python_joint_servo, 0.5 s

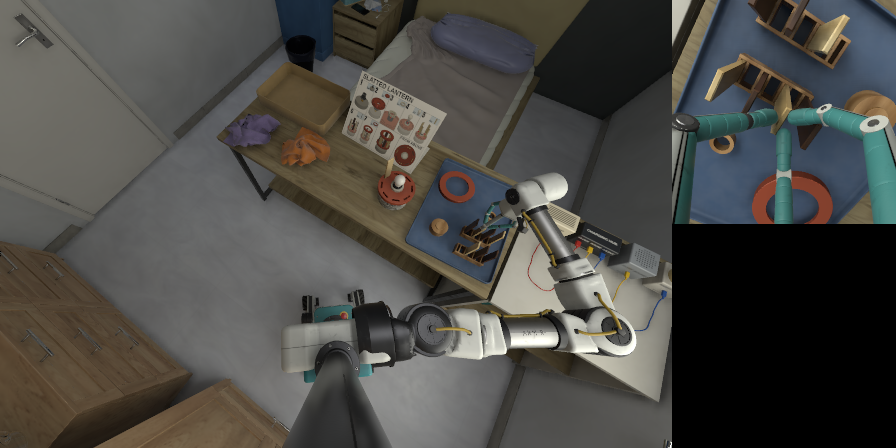R joints 93 101 -91 110 90 -89 -45, 361 -631 920, 0 0 -100, 58 82 0, 11, tips 0 -13 198, 10 6 197, -10 6 198. Torso joints 332. Base. Camera 73 -18 1832, 36 -3 -93, -10 -100 -1
arm.servo_j([1.618, 1.762, -1.583, 1.927, 1.563, -1.556, -0.793])
arm.gripper.move(0.011)
arm.move_thumb(0.000, -0.013, 0.198)
arm.move_index(0.010, 0.006, 0.197)
arm.move_middle(-0.010, 0.006, 0.198)
torso.move(0.332)
base.move(0.000, 0.000, 0.000)

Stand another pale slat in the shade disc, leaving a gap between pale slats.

arm.servo_j([1.599, 1.762, -1.602, 1.926, 1.552, -1.518, -0.793])
arm.gripper.move(0.019)
arm.move_thumb(0.000, -0.015, 0.200)
arm.move_index(0.013, 0.008, 0.200)
arm.move_middle(-0.013, 0.008, 0.200)
